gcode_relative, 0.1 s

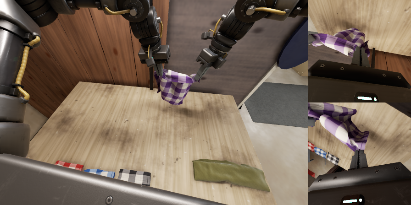R 561 -96 1128, -3 26 -97, 68 -70 -20, 2. L 560 71 1129, 19 -22 -96, 13 97 -20, 3. Base. Camera 127 17 1447, 63 12 -77, 18 -98 0

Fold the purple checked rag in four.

T1 G91 G1 X0.0 Y0.0 Z0.0 A0.0 B0.0 C0.0 S0.5
T2 G91 G1 X0.0 Y0.0 Z0.0 A0.0 B0.0 C0.0 S0.0
M100 (base) 0.0 0.0 1.3
